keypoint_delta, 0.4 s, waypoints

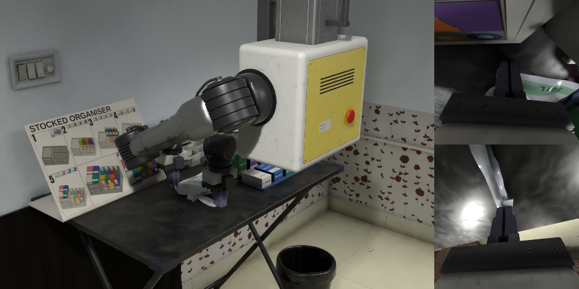R 3 677 1438, 0 100 0, 79 0 62, 2. L -153 704 1660, 0 100 0, 79 0 61, 2. Base. Camera 1467, 0 33 94, 100 1 0

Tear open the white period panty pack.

R496500488497500498504500504 L500505498502500504495500498
